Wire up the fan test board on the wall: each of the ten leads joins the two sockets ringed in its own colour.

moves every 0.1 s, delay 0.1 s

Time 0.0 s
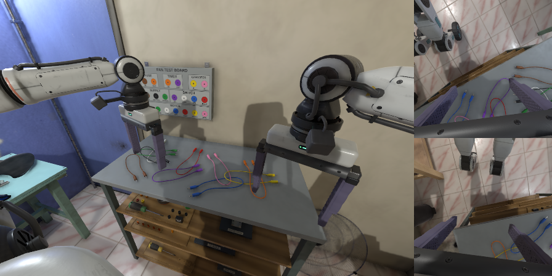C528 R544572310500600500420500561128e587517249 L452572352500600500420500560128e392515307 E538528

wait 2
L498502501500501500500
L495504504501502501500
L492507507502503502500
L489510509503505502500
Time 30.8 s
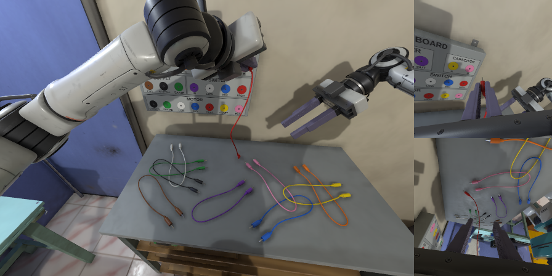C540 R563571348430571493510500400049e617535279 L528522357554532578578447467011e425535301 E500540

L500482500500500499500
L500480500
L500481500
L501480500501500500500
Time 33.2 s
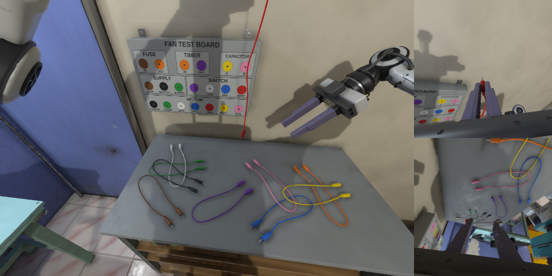C540 R563570348430571493510500400049e617535279 L528476357555530578578447467011e437507297 E500540

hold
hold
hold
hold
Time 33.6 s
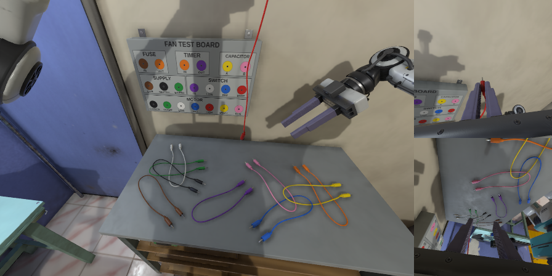C540 R563570348430571493510500400049e617535279 L528476357555530578578447467011e437507297 E500540

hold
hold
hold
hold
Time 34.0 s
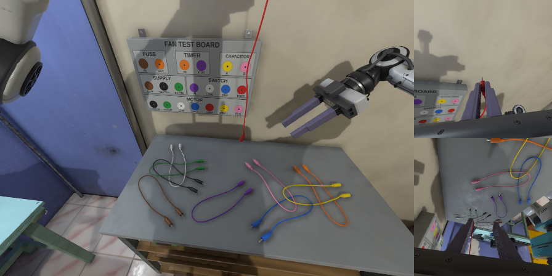C540 R563570348430571493510500400049e617535279 L528476357555530578578447467011e437507297 E500540

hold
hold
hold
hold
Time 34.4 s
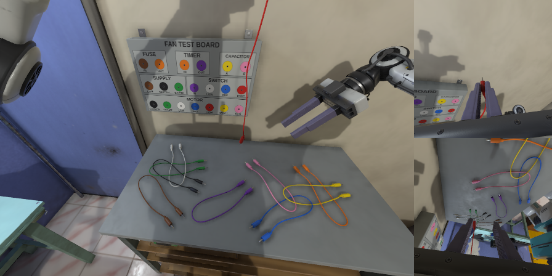C540 R563570348430571493510500400049e617535279 L528476357555530578578447467011e437507297 E500540

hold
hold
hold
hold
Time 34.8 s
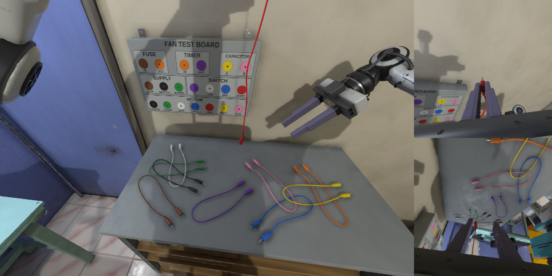C540 R563570348430571493510500400049e617535279 L528476357555530578578447467011e437507297 E500540

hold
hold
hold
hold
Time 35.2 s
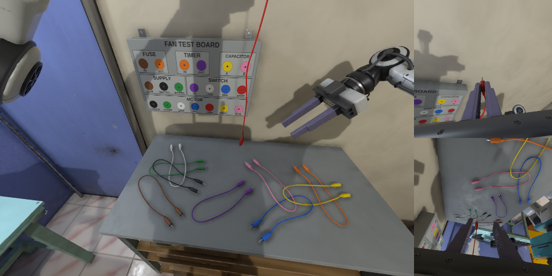C540 R563570348430571493510500400049e617535279 L528476357555530578578447467011e437507297 E500540

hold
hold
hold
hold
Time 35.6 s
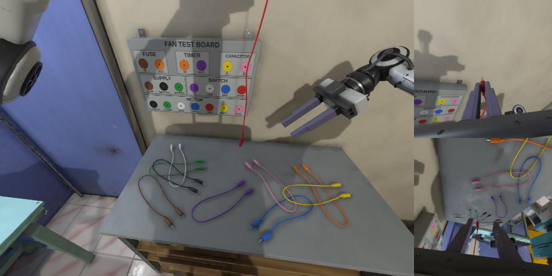C540 R563570348430571493510500400049e617535279 L528476357555530578578447467011e437507297 E500540

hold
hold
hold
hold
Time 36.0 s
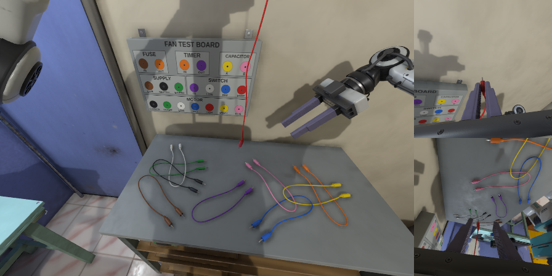C540 R563570348430571493510500400049e617535279 L528476357555530578578447467011e437507297 E500540

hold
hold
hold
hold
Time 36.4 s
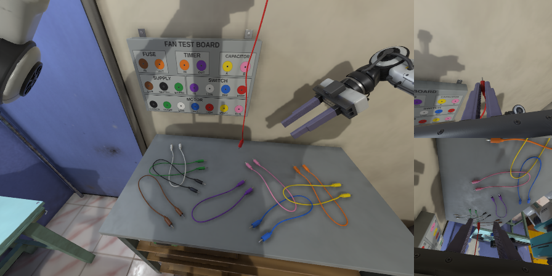C540 R563570348430571493510500400049e617535279 L528476357555530578578447467011e437507297 E500540

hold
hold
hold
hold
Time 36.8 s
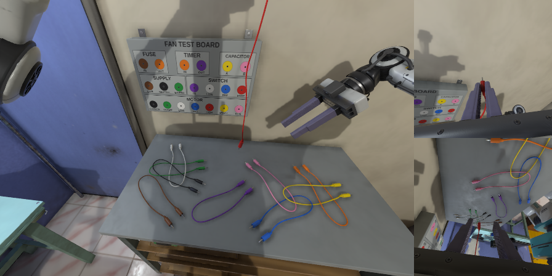C540 R563570348430571493510500400049e617535279 L528476357555530578578447467011e437507297 E500540

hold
R492502500501501501500
R483505499502500502500
R472509498502500504500
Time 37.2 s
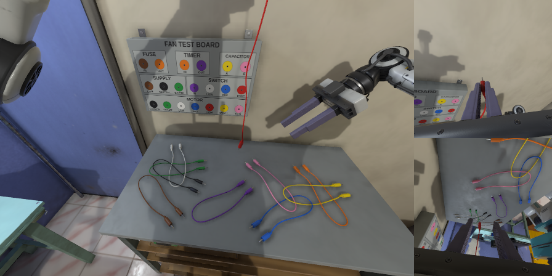C540 R561571348429570494509501400049e617536278 L528476357555530578578447467011e437507297 E500540

R462512498503500506500
R458513497503500507500
R460513497503500506500
R469510498503500505500
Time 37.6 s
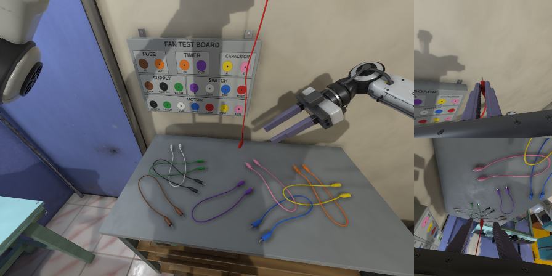C540 R545576347423564496509506401049e618541277 L528476357555531578578447467011e437507297 E500540

R479506499502500504500
R489503499
hold
hold
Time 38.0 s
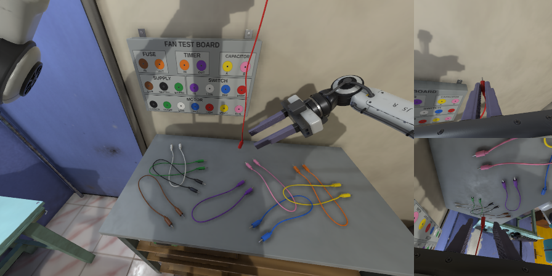C540 R536579346421561498509508401049e617543278 L528476357555530578578447467011e437507296 E500540

hold
hold
R496501500
R490503499
R484506497
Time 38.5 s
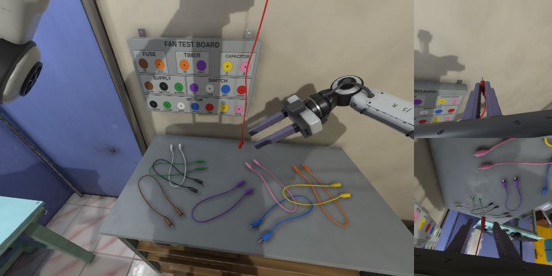C540 R535579346420561498509508401049e617543278 L528476357555530578578447467011e437507297 E500540

R482508497501500500500
R485509499
R489508499
R494504500
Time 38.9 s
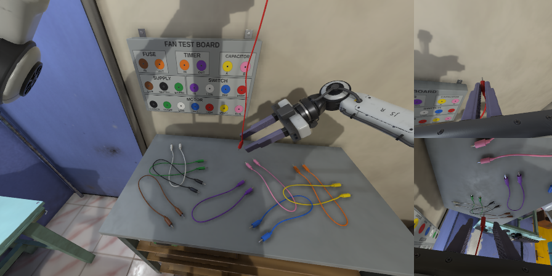C540 R528583345421561498509509401049e616545279 L528476357555530578578447467011e437507297 E500540

hold
hold
R501500500500500500460
R501500500500500500460
R500500500500500500460
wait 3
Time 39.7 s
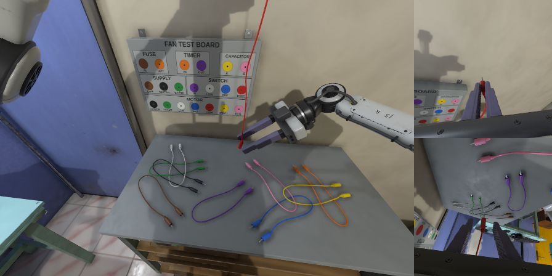C540 R528583345420561499509509401049e615545279 L528476357555530578578447467011e437507297 E500540

hold
R500500500500500500463
hold
hold
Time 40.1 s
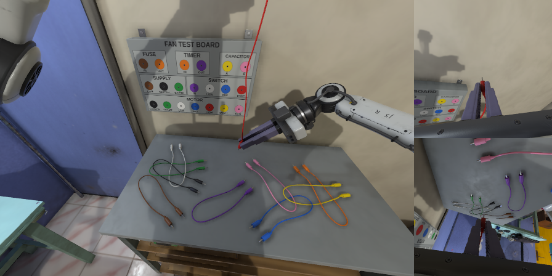C540 R527583345420561498509509401011e615545279 L528476357555530578578447467011e437507297 E500540

hold
hold
hold
hold
R501498500502498499500 L497507501499500500500
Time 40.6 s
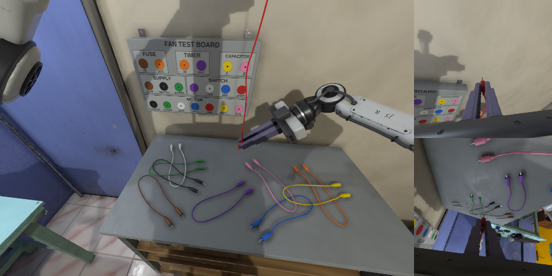C540 R527583345420561498509509401010e615545279 L528476357555530578578447467011e437507297 E500540

R502497500505497498500 L493515502498500499500
R503495501508496496500 L488526504497500499500
R504493501511495494500 L485535505495500499500
R506491502514493493500 L481545506494500498500
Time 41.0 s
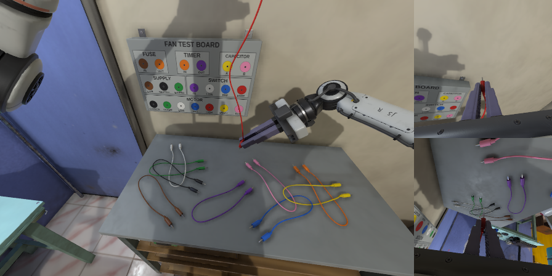C540 R529581345423564500515518403010e616543279 L524484358555532577577445468011e431514299 E500540

R507489503517492492500 L478552506493499498500
R507487503520491491500 L476556507493499498500
R508486503522491490500 L476556507493500498500
R509486504522492490500 L476556507493500498500
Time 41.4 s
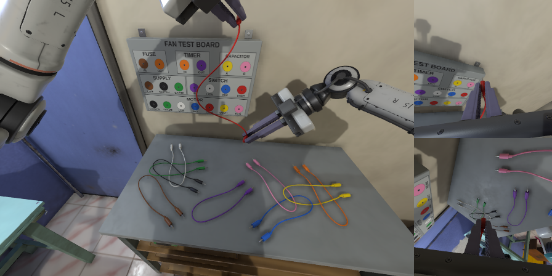C540 R532576346432572511530541414010e619538276 L514507361555538574575439475011e418532299 E500540

R508485505522492490500 L476556507493499498500
R508485505522493490500 L476556507493499498500e473533488
R508485505523494490500 L476556507493500498500e473531485
R508484505523495491500 L476556507493500498500e475531483
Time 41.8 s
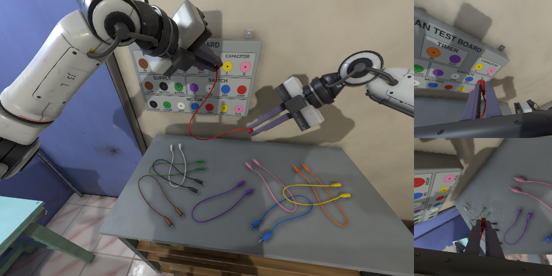C540 R535570349441575529547561436010e623535272 L503532364556543570573434482011e406547294 E500540

R508484505523496491500 L477556507493499498500e478529482
R508484505523497491500 L479556509493499498500
R508484505523498491500 L484554512493500499500
R508484505523499491500e509497484 L495546518495500499500
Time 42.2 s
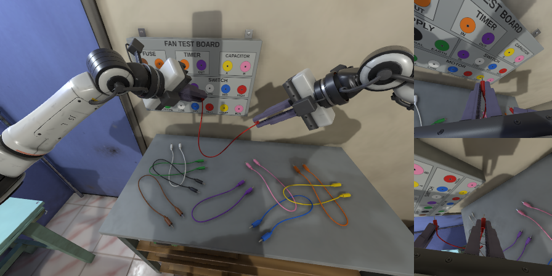C540 R539563350448570550558571460010e626534267 L495554367557548567571431489011e399557288 E500540

R507485505521500492500e508496485 L507535523498499499500
R506487504517500494500e506501489 L513523522
R505489503514500495500e504504492 L513515519
R503492502511500496500e503502494 L511509515
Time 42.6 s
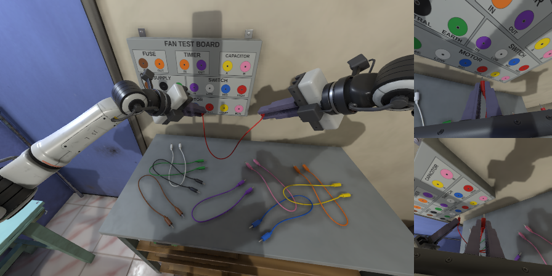C540 R542556353456555571568572486010e630534259 L497571377558550565570429492011e404564288 E500540

R502495501507500497500e502502496 L509507512500500500500
R501497501503500499500e501501498 L505504507
R500499500501500500500e500498499
Re500500500
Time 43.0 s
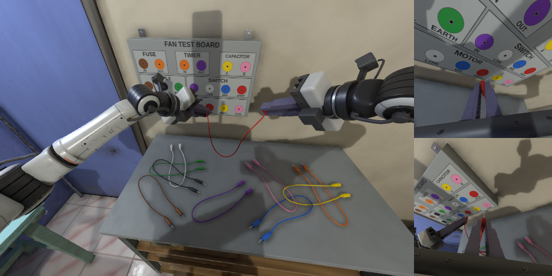C540 R542554353458550576570571492010e630534258 L500574381558550564570429493011e408564290 E500540

R500500500
hold
hold
L501499503500499500500
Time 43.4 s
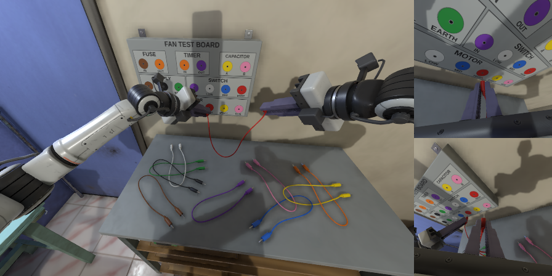C540 R542554353458550576570571492010e630534258 L500574381558550564570429492011e408564290 E500540

L502498506501498500500
L502498507501498500500
L501499507
L501500508
